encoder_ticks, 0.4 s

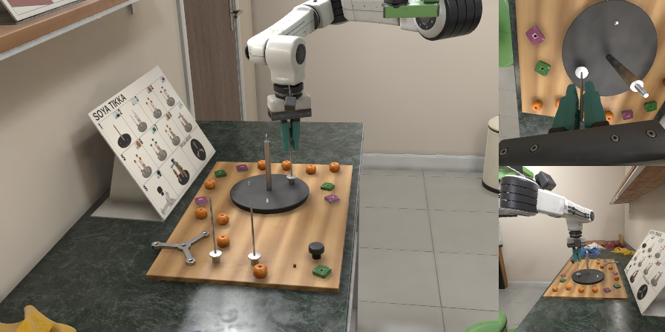R joints 54 88 -102 121 -98 81 -42, 672 35 956, 0 0 -100, 93 36 0, 12. Torso joints 457. Base. Camera 475 1346 1494, 20 -89 -41, -98 -20 -6
2659,3046,890,3430,930,2973,1566,12,457,0,0,2048

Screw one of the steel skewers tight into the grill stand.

2651,3076,873,3425,951,2943,987,0,456,0,0,2048
